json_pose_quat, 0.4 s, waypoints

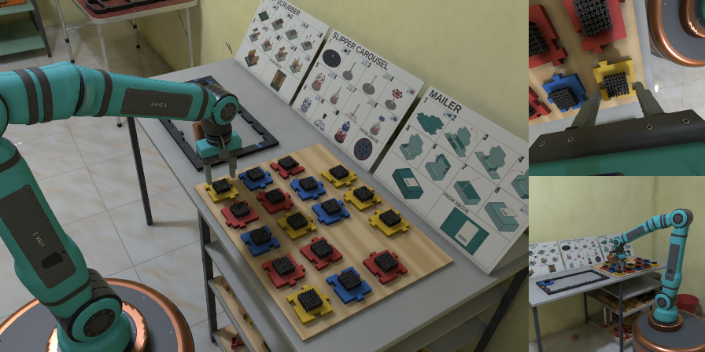R 495 18 67, 0 0 -100, -97 24 0, 58. Camera -84 -807 893, 51 58 -63, 76 -66 2
{"arm": {"position": [0.495, 0.018, 0.067], "rotation": [0.000, 0.618, -0.786, 0.001], "gripper": 0.058}}

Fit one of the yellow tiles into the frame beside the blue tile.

{"arm": {"position": [0.496, 0.018, 0.036]}}
